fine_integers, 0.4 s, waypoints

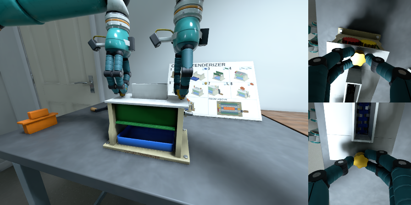R 452 111 156, -1 0 -100, 93 37 -1, 17, tips 0 -17 145, 12 17 146, -12 16 146. L 411 279 156, 0 1 -100, 93 37 1, 16, tips 0 17 145, 12 -17 146, -12 -16 146. Base. Head 29 14. Camera 189 46 188, 85 47 -24, 49 -87 0
45164,11078,15639,-17609,-25908,31,1660,0,-1721,14475,1151,1665,14612,-1152,1635,14580,41128,27890,15604,-17596,-25994,-132,1634,0,1695,14497,1152,-1674,14621,-1151,-1624,14586,0,0,0,5099,2438

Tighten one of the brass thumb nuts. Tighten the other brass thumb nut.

45226,11180,15734,-26929,-16093,86,170,0,-218,13873,1151,463,14211,-1151,528,14179,41099,27681,15711,-26892,-16131,-21,164,0,243,13875,1151,-497,14225,-1152,-551,14190,0,19,-1,5096,2438
